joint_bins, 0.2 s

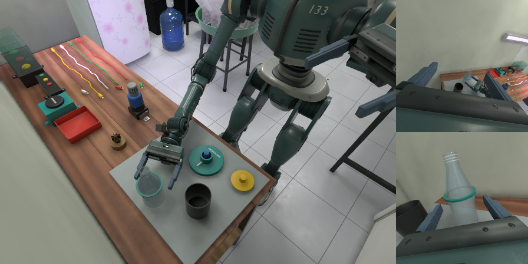R joints 25 9 -33 72 -139 4 -22, 647 -35 80, 87 48 -7, 48 -88 1, 96. L joints 44 57 3 139 -111 79 30, 426 231 464, 87 -41 -27, -43 -90 2, 110. Torso joints 394. Base. Camera 779 278 683, -45 -45 -77, -71 70 1

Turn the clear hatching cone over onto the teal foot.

142 125 118 109 134 120 130 222 128 128 128 128 128 128 128 255 128 128 128 128
